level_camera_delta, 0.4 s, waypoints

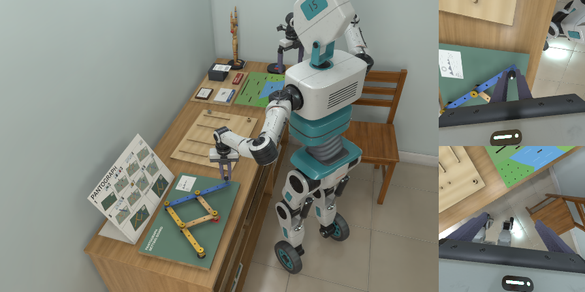R 307 1012 1776, 0 100 0, 84 0 54, 128. L -65 1246 1198, 0 100 0, 100 0 -4, 20. Base. Camera 1344, -5 66 75, 100 8 0

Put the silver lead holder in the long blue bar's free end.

L500510500500500500494 B500500500
